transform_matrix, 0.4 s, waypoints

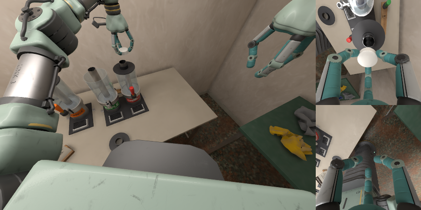R 383 -252 1353, 0 0 -100, -82 -58 0, 32, tips 0 -24 147, 21 12 146, -21 12 146. L 646 246 1250, 0 1 -100, 70 72 0, 44, tips 0 29 146, 27 -16 146, -25 -15 146. Base. Camera 100 7 1529, 58 6 -81, 10 -100 0
right matrix: 0.579 -0.815 0.002 0.383 -0.815 -0.579 0.002 -0.252 -0.001 -0.002 -1.000 1.353; gripper: 0.032; thumb: 0.000 -0.024 0.147; index: 0.021 0.012 0.146; middle: -0.021 0.012 0.146
left matrix: -0.715 0.699 0.000 0.646 0.699 0.715 0.006 0.246 0.004 0.004 -1.000 1.250; gripper: 0.044; thumb: 0.000 0.029 0.146; index: 0.027 -0.016 0.146; middle: -0.025 -0.015 0.146
base: 0.000 0.000 0.000

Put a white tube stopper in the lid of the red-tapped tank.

right matrix: 0.579 -0.815 0.000 0.383 -0.815 -0.579 0.001 -0.253 -0.001 -0.001 -1.000 1.353; index: 0.021 0.012 0.147; middle: -0.020 0.013 0.146
left matrix: -0.715 0.699 0.016 0.642 0.698 0.715 -0.027 0.260 -0.030 -0.008 -1.000 1.238; gripper: 0.029; thumb: 0.000 0.016 0.142; index: 0.011 -0.007 0.139; middle: -0.010 -0.006 0.140
